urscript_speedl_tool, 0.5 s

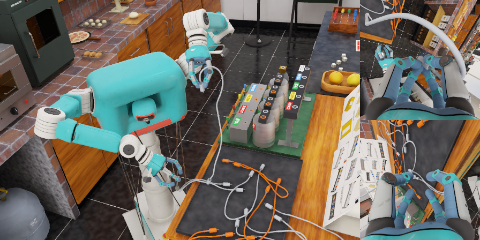R -123 973 960, 71 70 -13, -35 51 79, 36, tips 0 -25 123, 24 0 123, 0 24 123, -24 0 123. L -1 607 1002, -2 73 -68, 78 -41 -46, 5, tips 0 17 123, 6 0 117, 0 -1 117, -10 0 122. Base. Camera 1138, -7 59 80, 99 11 0

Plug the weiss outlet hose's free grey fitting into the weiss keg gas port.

speedl(in_tool([0.000, 0.000, 0.000, 0.00, 0.00, 0.00]), a=5) # right
rq_move(181) # right
set_thumb([0.000, 0.000, 0.000]) # right
set_index([0.000, 0.000, 0.000]) # right
set_middle([0.000, 0.000, 0.000]) # right
set_ring([0.000, 0.000, 0.000]) # right
speedl(in_tool([0.003, -0.003, 0.004, 0.00, 0.00, 0.00]), a=5) # left
rq_move(255) # left
set_thumb([0.000, 0.000, 0.000]) # left
set_index([0.000, 0.000, 0.000]) # left
set_middle([0.000, 0.000, 0.000]) # left
set_ring([0.000, 0.000, 0.000]) # left
set_base([0.000, 0.000, 0.000])
